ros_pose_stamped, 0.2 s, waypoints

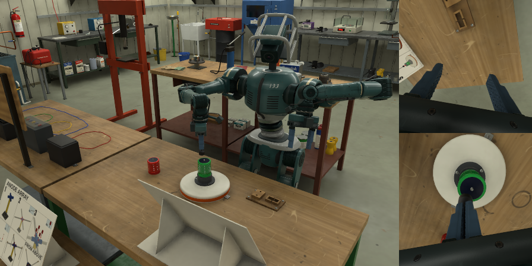R 535 -63 1108, 0 1 -100, 78 63 1, 3. L 394 324 1168, 32 9 -94, -78 58 -21, 72. Base. Camera 1545 765 1765, -70 -58 -41, -63 78 -3
right_pose: {position: {x: 0.5355, y: -0.0626, z: 1.1079}, orientation: {x: -0.433, y: -0.902, z: -0.004, w: 0.002}}
right_gripper: {position: 0.0030}
left_pose: {position: {x: 0.3942, y: 0.3241, z: 1.1680}, orientation: {x: -0.456, y: 0.874, z: -0.037, w: 0.165}}
left_gripper: {position: 0.0723}
base: {forward: 0.0000, left: 0.0000, turn_left: 0.000}

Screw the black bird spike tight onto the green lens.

right_pose: {position: {x: 0.5389, y: -0.0423, z: 1.1060}, orientation: {x: -0.413, y: -0.911, z: -0.003, w: 0.001}}
right_gripper: {position: 0.0005}
left_pose: {position: {x: 0.3941, y: 0.3239, z: 1.1681}, orientation: {x: -0.455, y: 0.874, z: -0.037, w: 0.165}}
